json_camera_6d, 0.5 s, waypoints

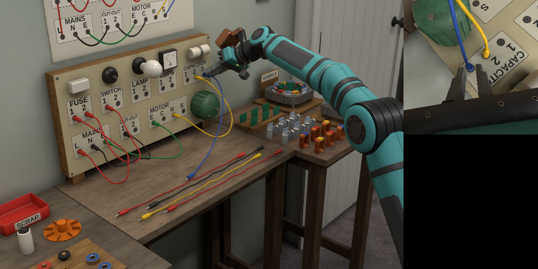R 32 -215 1694, -77 35 53, -62 -18 -77, 19. Base. Camera 723, -3 -91 -41
{"arm": {"position": [0.032, -0.215, 1.694], "rotation": [0.176, 0.919, -0.354, -0.616, -0.178, -0.767], "gripper": 0.019}, "base": [0.000, 0.000, 0.000]}

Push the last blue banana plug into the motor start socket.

{"arm": {"position": [0.081, -0.214, 1.595], "rotation": [0.414, 0.898, -0.147, -0.364, 0.015, -0.931], "gripper": 0.019}, "base": [0.000, 0.000, 0.000]}
